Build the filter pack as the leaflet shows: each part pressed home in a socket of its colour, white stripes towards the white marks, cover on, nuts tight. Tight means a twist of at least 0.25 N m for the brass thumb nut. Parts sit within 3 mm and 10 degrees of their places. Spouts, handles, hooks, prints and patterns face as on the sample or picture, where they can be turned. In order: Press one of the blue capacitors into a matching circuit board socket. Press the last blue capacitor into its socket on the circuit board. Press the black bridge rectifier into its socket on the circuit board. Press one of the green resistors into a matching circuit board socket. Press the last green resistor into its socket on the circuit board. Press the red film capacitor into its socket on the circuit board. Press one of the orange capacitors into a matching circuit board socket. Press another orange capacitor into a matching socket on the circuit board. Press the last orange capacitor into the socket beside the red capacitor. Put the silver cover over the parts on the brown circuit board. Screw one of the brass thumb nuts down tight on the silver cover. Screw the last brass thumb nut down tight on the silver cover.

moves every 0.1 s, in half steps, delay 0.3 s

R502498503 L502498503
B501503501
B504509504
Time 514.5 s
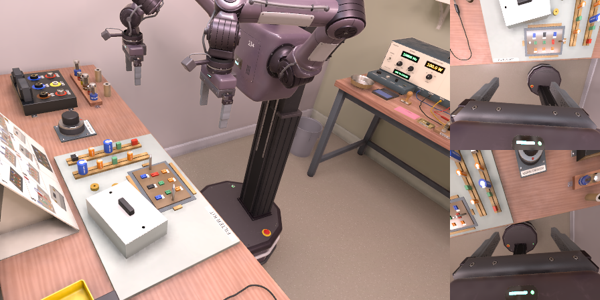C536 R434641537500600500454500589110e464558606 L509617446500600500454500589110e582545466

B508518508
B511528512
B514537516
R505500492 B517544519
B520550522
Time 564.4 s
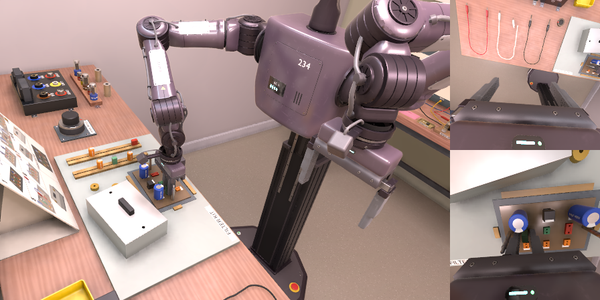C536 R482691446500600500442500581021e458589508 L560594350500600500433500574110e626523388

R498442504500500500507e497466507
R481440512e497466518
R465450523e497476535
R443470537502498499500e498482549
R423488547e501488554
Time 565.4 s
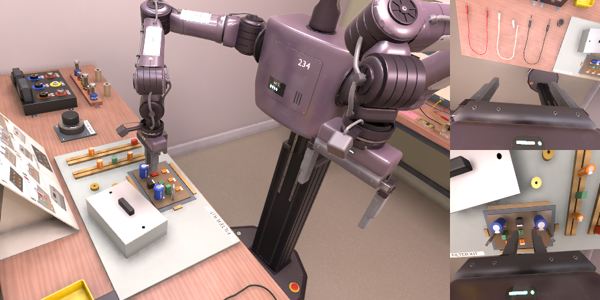C536 R461675458501600500441500581028e458580528 L559594350500600500433500574110e626524388

R420504549501498502500e504496517
R433514540e501502509
R453528530
R475534516
R490532506
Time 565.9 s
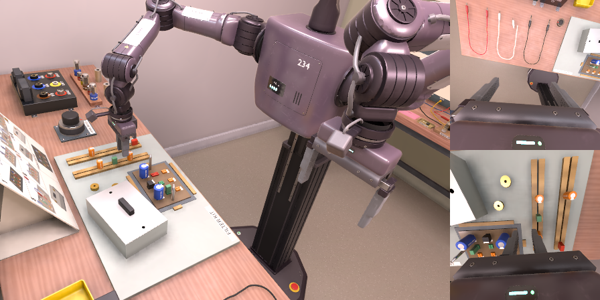C536 R435677472501600500439500579028e460579536 L559594351500600500433500574110e626523388

R498522501
R503510501
R504502500500498500500
R503500501
hold
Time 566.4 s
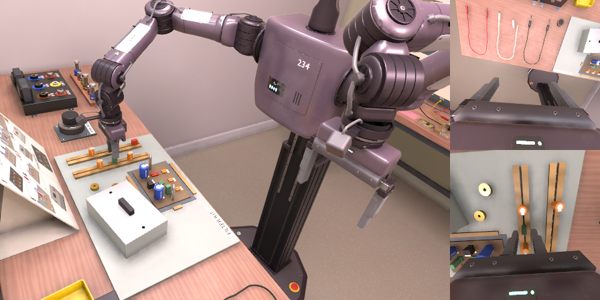C536 R431684474500600500439500580028e460582534 L559594350500600500433500574110e626523388

hold
hold
hold
R504498500
hold
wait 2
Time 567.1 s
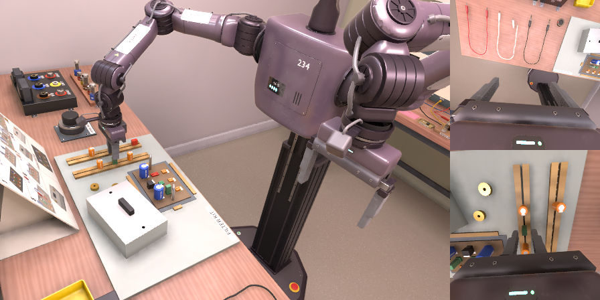C536 R431684474501600500439500579028e460582534 L559594351500600500433500574110e626523388

R504508502498502501500
R504518502
R504528502500502500500
R503530501500502500500
R503522501
